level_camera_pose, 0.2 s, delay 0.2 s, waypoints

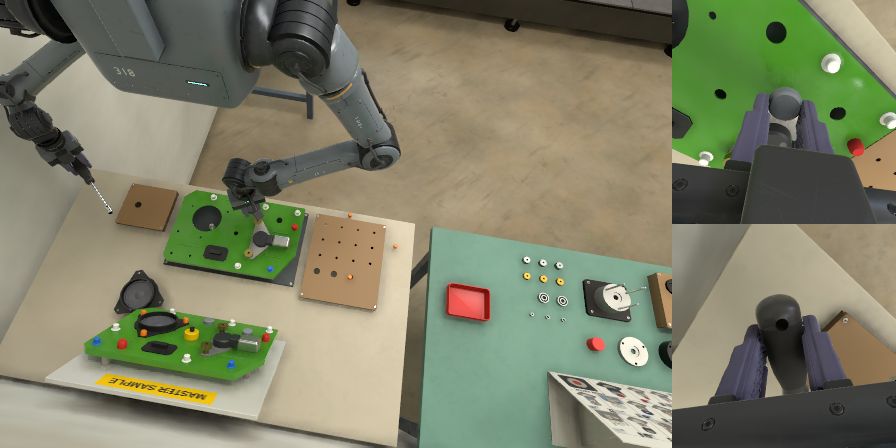R -737 999 612, 0 100 1, 77 -1 64, 33. L -206 1026 489, 0 100 0, 94 0 34, 26. Base. Camera 1135, 5 92 40, 100 -5 0
R316750403500600501577499564033 L448756372500600500594500534026 B500500500

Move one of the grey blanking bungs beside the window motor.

R316750403500600500577500563001 L468760370500600499583500556000
